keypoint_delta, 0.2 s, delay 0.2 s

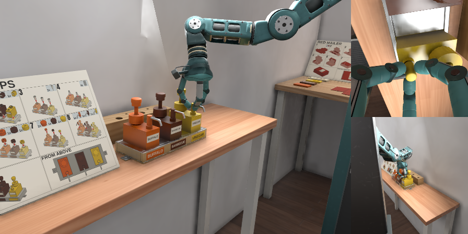R 73 277 1019, -2 99 12, -20 -13 97, 15, tips 0 -15 150, 14 8 151, -13 8 151. Base. Camera 397, 1 30 95, 100 -4 0

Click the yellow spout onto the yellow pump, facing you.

R493431491511501423500503536t500470502i523514501m476514501 B500500500
